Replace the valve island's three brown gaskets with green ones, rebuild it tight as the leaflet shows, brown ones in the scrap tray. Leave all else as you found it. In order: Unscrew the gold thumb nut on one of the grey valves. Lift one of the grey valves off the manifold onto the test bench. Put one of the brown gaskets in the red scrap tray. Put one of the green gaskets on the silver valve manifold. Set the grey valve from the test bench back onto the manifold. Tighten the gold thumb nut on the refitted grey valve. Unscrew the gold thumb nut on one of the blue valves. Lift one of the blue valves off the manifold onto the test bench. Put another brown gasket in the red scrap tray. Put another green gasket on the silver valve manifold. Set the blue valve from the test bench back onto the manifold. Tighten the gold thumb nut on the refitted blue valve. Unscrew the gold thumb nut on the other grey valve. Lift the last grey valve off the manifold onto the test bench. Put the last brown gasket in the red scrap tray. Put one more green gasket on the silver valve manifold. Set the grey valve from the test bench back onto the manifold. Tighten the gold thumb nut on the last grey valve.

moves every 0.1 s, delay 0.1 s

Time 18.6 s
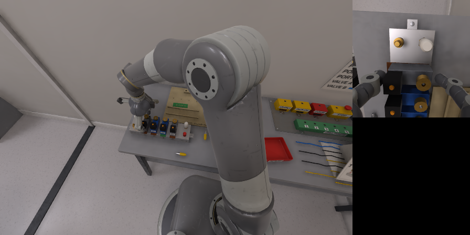C556 R458666354500600500516500599087t500443676i530623657m500554678r470623657e517541297

Rm500500501
R500500499m500501500
hold
R500500500t500504500m500496499
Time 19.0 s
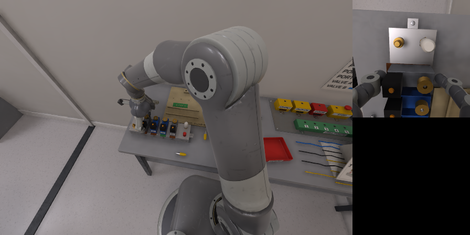C556 R458667354500600500516500599087t500443676i530624657m500554678r470624657e517542298

Rt500512500m500488500
Rt500507500m500494500
Ri500499502m500494500r500499502
Rt500508499i500496504m500486498r500496504
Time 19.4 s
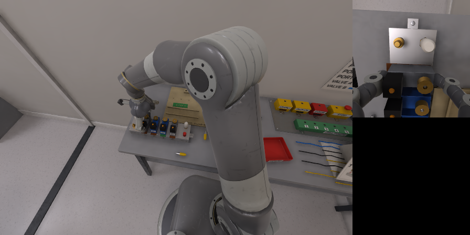C556 R458667354500600500516500599077t500449676i530624657m500549678r470624657e517542298

Rt500514498i500493506m500477496r500493506
Ri500493506r500493506
Rt500517498i500492506m500476496r500492506
Ri500492506r500492506
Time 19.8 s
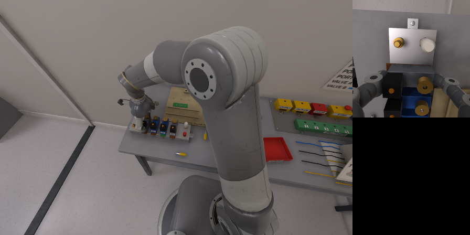C556 R458667354500600500516500599074t500450675i530618662m500547678r470618662e517542298

Ri500492506m500476496r500492506
Ri500492505r500492505
Ri500492505r500492505
Ri500492505r500492505
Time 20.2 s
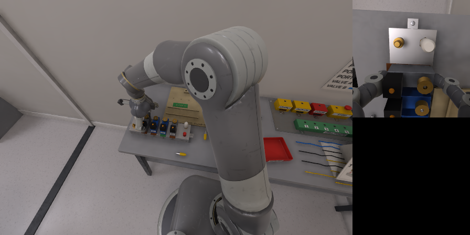C556 R458667354500600500516500599074t500450676i530609669m500547678r470609669e517542298

R500499500i500492505r500492505
R500494500
R500487500
R500476500
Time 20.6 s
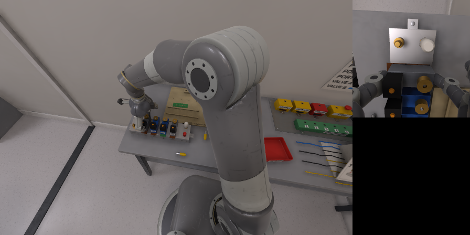C556 R458666354500600500516500599074t500450676i530600674m500547678r470600674e517541297

R500467500
R500465497500499500500
R500471495500496500500
R499482492500487500500
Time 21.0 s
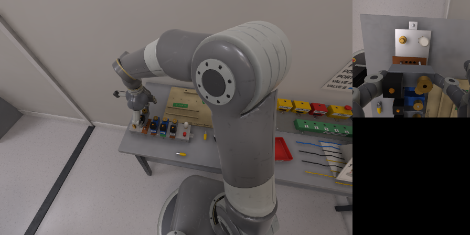C556 R458652353500600500515500599074t500450676i530599675m500547678r470599675e520538292

R497492489500478500500
R497497486499473499500
R497498484499470499500
R497499483500470500500
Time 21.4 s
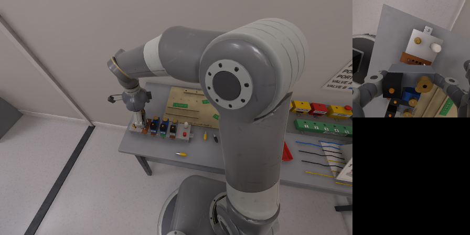C556 R457649348500600500480500598074t500450676i530599675m500547678r470599675e522536289

R497500482500470500500
R497500482500469500500
R497500482499470500500
R497500483499470500500
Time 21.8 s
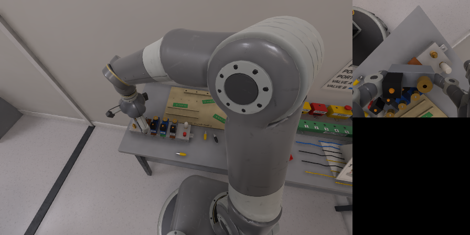C556 R456649340500600500437500578074t500450676i530599675m500547678r470599675e524534286

R497502485500470500500
R497504487500470500500
R498505487500470500500
R498509487500474500500
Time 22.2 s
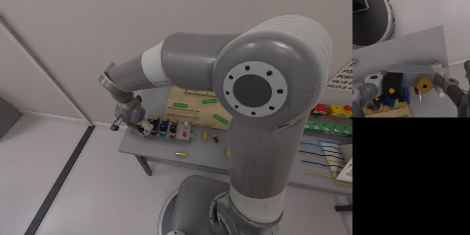C556 R454651334500600500408500540074t500450676i530599675m500547678r470599675e526533285

R498515486499480500500
R498527489499489500500
R499537494
R500540497
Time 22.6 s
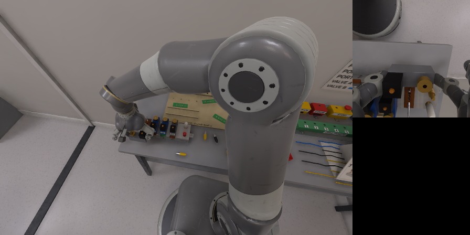C556 R453660328500600499401500516074t500450676i530599675m500547678r470599675e525534288

R500536498
R500527499
R500518500
R501512500
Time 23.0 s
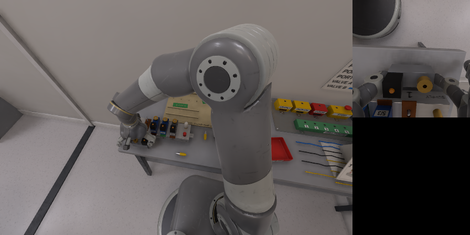C556 R453675328500600499401500516074t500450676i530599675m500547678r470599675e520539295

R501508500
R500503500
hold
hold
hold
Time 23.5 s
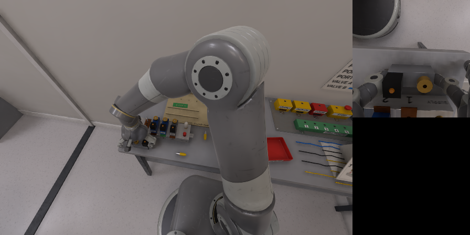C556 R453678328500600500401500517074t500450676i530599675m500547678r470599675e518541297

R500500500501499500500t500508500m500487499
Rt500499500m500499500
R500500500500500500500t500498500m500501500
R501499500t500497500m500503500
R501494500t500497500m500503500
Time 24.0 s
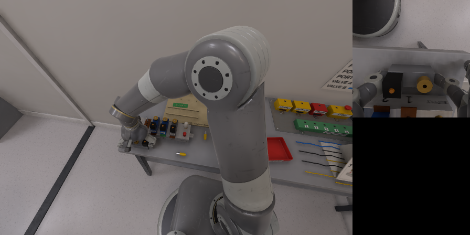C556 R453678328500600500401500516077t500448676i530599675m500549678r470599675e518541297

R500487500t500494500i500507496m500506500r500507496
R500474500t500495500i500514491m500506500r500514491
R500462500i500519487m500504500r500519487
R501455504i500517487r500517487
